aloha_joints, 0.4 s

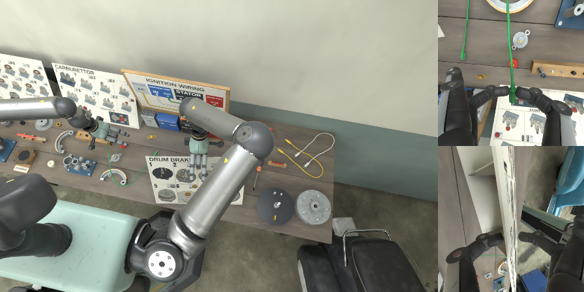R joints 117 31 -131 107 -69 37 -33, 415 -213 243, -41 -3 -91, -90 -17 41, 23, tips 0 -21 129, 23 101 130, 0 19 131, -23 101 130. L joints 104 50 -123 118 -59 -8 63, 484 244 160, 14 -6 -99, 2 100 -6, 7, tips 0 16 128, 23 -89 140, 0 -9 131, -23 -77 145. Torso joints 848. Base. Camera 115 -355 1208, 37 7 -93, 19 -98 0
[1.816, 0.874, -2.155, 2.051, -1.033, -0.143, 1.093, 0.06, 0.000, 0.016, 0.128, 0.023, -0.089, 0.140, 0.000, -0.009, 0.131, -0.023, -0.077, 0.145, 2.044, 0.537, -2.291, 1.876, -1.204, 0.639, -0.570, 0.18, 0.000, -0.021, 0.129, 0.023, 0.101, 0.130, 0.000, 0.019, 0.131, -0.023, 0.101, 0.130, 0.848, 0.000, 0.000, 0.000]

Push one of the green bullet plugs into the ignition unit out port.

[1.818, 0.875, -2.154, 2.052, -1.035, -0.142, 1.094, 0.00, 0.000, 0.012, 0.126, 0.023, -0.088, 0.141, 0.000, -0.003, 0.127, -0.023, -0.077, 0.145, 2.128, 0.496, -2.296, 1.812, -1.258, 0.749, -0.631, 0.18, 0.000, -0.021, 0.129, 0.023, 0.102, 0.130, 0.000, 0.019, 0.131, -0.023, 0.102, 0.129, 0.847, 0.000, 0.000, 0.000]
